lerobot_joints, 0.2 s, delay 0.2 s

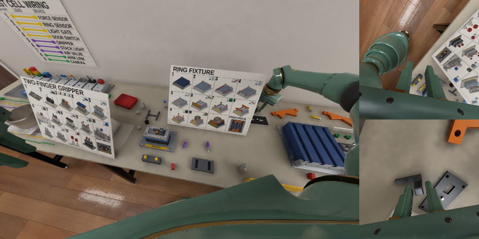R joints 84 62 -106 55 -101 78 37, 475 -577 38, 0 -1 -100, -92 -38 1, 25. L joints 138 73 -113 137 150 -115 9, 304 290 296, -1 0 -100, 100 -3 -1, 24. Torso joints 372. Base. Camera 127 -19 551, 59 -15 -80, -25 -97 0
{"right_j1.pos": 83.7, "right_j2.pos": 62.4, "right_j3.pos": -105.6, "right_j4.pos": 55.0, "right_j5.pos": -101.5, "right_j6.pos": 77.5, "right_j7.pos": 36.8, "right_grip.pos": 23, "left_j1.pos": 138.0, "left_j2.pos": 72.7, "left_j3.pos": -112.6, "left_j4.pos": 136.8, "left_j5.pos": 150.4, "left_j6.pos": -115.4, "left_j7.pos": 9.0, "left_grip.pos": 22, "t1.pos": 372.0, "forward.pos": 0.0, "left.pos": 0.0, "turn_left.pos": 0.0}

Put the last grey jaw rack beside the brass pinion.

{"right_j1.pos": 83.6, "right_j2.pos": 62.5, "right_j3.pos": -105.6, "right_j4.pos": 55.0, "right_j5.pos": -101.4, "right_j6.pos": 77.4, "right_j7.pos": 36.8, "right_grip.pos": 0, "left_j1.pos": 138.0, "left_j2.pos": 72.7, "left_j3.pos": -112.6, "left_j4.pos": 136.9, "left_j5.pos": 150.4, "left_j6.pos": -115.4, "left_j7.pos": 9.0, "left_grip.pos": 22, "t1.pos": 372.1, "forward.pos": 0.0, "left.pos": -0.1, "turn_left.pos": 0.0}
